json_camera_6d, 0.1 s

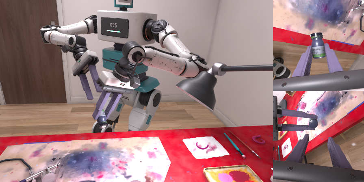R -171 9 755, 36 87 -32, -70 49 53, 52. L -130 89 682, -47 82 34, -70 -11 -70, 33. Camera 454, 5 -92 -38
{"right": {"position": [-0.171, 0.009, 0.755], "rotation": [-0.617, -0.034, -0.786, -0.697, 0.487, 0.526], "gripper": 0.052}, "left": {"position": [-0.130, 0.089, 0.682], "rotation": [0.536, 0.564, -0.628, -0.704, -0.112, -0.701], "gripper": 0.033}}

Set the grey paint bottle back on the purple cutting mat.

{"right": {"position": [-0.199, -0.008, 0.778], "rotation": [-0.615, -0.028, -0.788, -0.698, 0.485, 0.527], "gripper": 0.052}, "left": {"position": [-0.148, 0.095, 0.664], "rotation": [0.406, 0.414, -0.815, -0.832, -0.202, -0.517], "gripper": 0.000}}
